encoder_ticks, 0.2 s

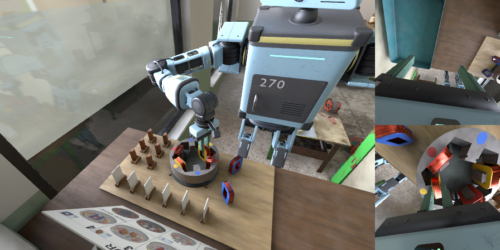R joints 82 60 -83 126 -104 88 6, 356 -259 951, 0 0 -100, 86 -51 0, 19. L joints 116 45 -77 70 -88 115 -154, 530 371 1228, 0 0 -100, 0 -100 0, 110. Torso joints 499. Base. Camera 840 -101 1474, -71 -33 -63, -39 92 -5
2986,2731,1104,3481,866,3046,2119,19,3365,2564,1175,2846,1044,3353,299,110,499,0,0,2048

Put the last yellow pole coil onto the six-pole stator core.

2984,2731,1104,3491,864,3047,2129,10,3365,2564,1175,2846,1044,3353,299,110,498,0,0,2048
